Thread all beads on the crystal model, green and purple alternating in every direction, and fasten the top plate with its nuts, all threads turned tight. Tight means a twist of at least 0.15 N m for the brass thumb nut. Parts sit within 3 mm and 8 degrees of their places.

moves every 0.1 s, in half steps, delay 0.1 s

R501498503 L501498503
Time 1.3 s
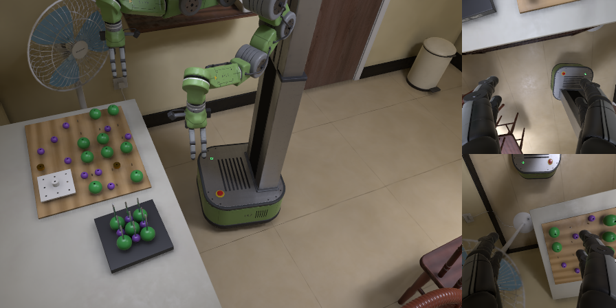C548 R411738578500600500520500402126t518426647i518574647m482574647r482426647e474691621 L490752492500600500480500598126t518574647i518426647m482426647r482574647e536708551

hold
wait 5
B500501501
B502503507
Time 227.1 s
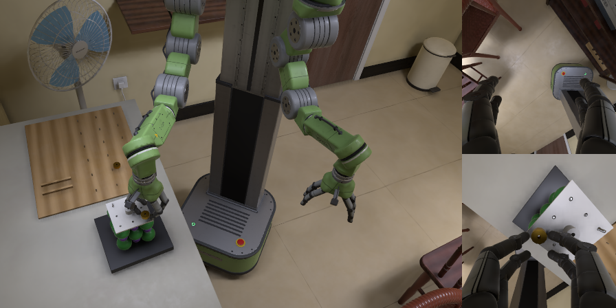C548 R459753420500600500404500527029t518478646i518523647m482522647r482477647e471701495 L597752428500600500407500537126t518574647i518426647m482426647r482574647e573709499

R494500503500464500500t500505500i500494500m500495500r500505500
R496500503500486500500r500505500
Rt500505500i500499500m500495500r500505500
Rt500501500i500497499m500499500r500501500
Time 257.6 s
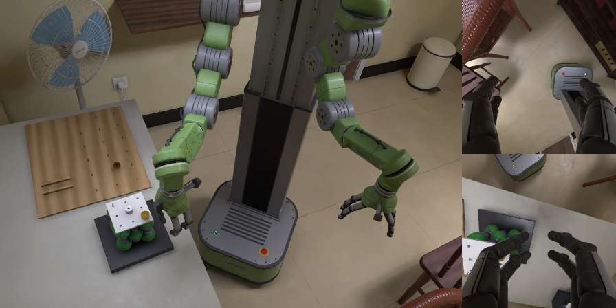C548 R478747407500600500566500425029t518477647i518522646m482523647r482477646e495705478 L625752417500600500407500537126t518574647i518426647m482426647r482574647e601709488

R433502591500480500500
R426506597502478501500
R425510598502476501500
R426514597503476499500
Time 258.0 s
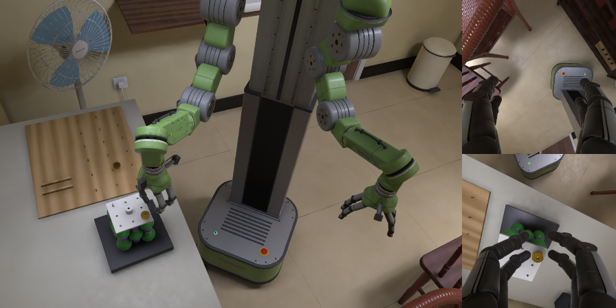C548 R464747426500600499577499436029t518477647i518522646m482523647r482477646e491711492 L625752417500600500407500537126t518574647i518426647m482426647r482574647e601709488

R426520597502476501500
R429526596502478501500
R429530596502478501500
R429534596502476501500
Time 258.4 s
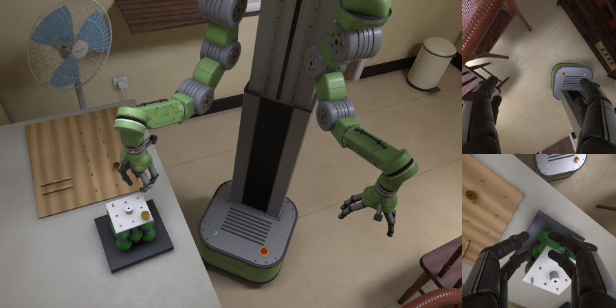C548 R448752446501600499587499450029t518477647i518522646m482523647r482477646e489714506 L625752417500600500407500537126t518574647i518426647m482426647r482574647e601709488

R430538594502476501500
R432544590502476501500
R433550589502478501500
R435552588501478503500
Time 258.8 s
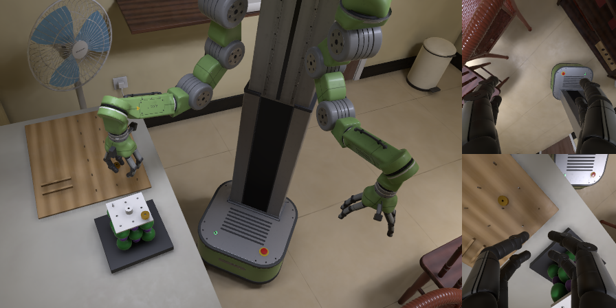C548 R432761466501600500594499467029t518477647i518522646m482523647r482477646e488717515 L625752417500600500407500537126t518574647i518426647m482426647r482574647e601709488

R441548582501480503500
R448542572499482502500
R459530555499488502500
R473520538501494503500
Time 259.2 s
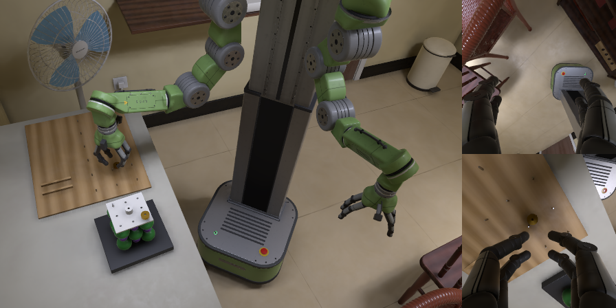C548 R420771482501600499598499481029t518477647i518522646m482523647r482477646e486720520 L624752417500600500407500537126t518574647i518426647m482426647r482574647e601709488

R488510518
hold
hold
hold
